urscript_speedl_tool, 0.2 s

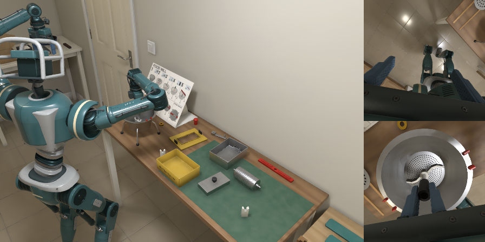R -249 844 1409, 0 100 0, 42 0 -91, 20. L -737 536 1499, 0 100 0, 93 0 -36, 110. Base. Camera 1020, 0 55 83, 100 0 0

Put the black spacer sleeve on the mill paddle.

speedl(in_tool([0.003, 0.002, 0.128, 0.00, 0.00, 0.00]), a=5) # right
rq_move(255) # right
speedl(in_tool([0.000, 0.000, 0.000, 0.00, 0.00, 0.00]), a=5) # left
rq_move(0) # left
set_base([0.000, 0.000, 0.00])
